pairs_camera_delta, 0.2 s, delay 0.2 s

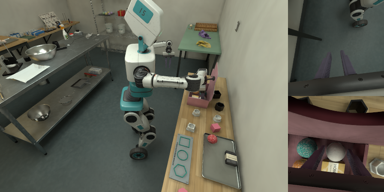R 501 28 1205, 25 79 57, -34 62 -71, 73. L 278 -342 1653, 2 88 48, -100 3 0, 30. Base. Camera 852, -3 -76 -65

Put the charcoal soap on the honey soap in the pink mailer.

R: position x=-2 y=-31 z=-29 rotation rx=+0.0 ry=+0.0 rz=-0.1 | L: position x=+0 y=+0 z=+0 rotation rx=+0.0 ry=-0.2 rz=+0.0 | base forward=+0 left=+0 turn_left=+0.0
